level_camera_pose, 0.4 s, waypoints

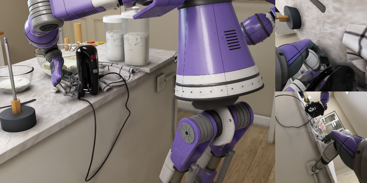R 218 440 1492, -47 75 46, -88 -43 -20, 96, tips 15 -12 123, 21 106 124, 4 106 125, -13 107 122. L -244 447 1217, 78 62 12, 28 -51 81, 32, tips 15 -22 124, 24 -66 125, 6 -72 125, -10 -43 56. Base. Camera 1346, -1 36 93, 100 2 0
R554610623453575546412457480096t500500500i500500500m500500500r500500500 L439612554578562512528449581032t500500500i500500500m500500500r500500500 B500500500

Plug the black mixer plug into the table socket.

R554610623453575546412457481096m500501500 L439612554578562512528449581017t501487497i500503499m500509497
